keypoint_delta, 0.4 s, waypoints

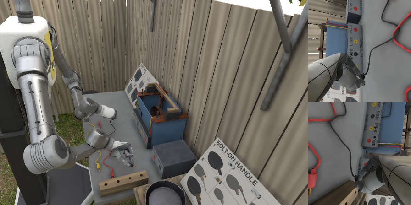R -52 839 737, 58 64 -50, 55 14 82, 0, tips 17 41 134, 17 63 136, 7 49 68, -11 47 60. L -207 841 1134, 16 70 69, -97 0 22, 0, tips 17 -39 135, 17 -62 137, 7 -49 68, -11 -47 60. Base. Camera 918, 5 52 85, 100 -9 0

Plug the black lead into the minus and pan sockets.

R517501477530497535519499540t505538480i508460477m500500500r500500500 L507500495552501484548501473t505460478i510545474m500500500r500500500 B500500500
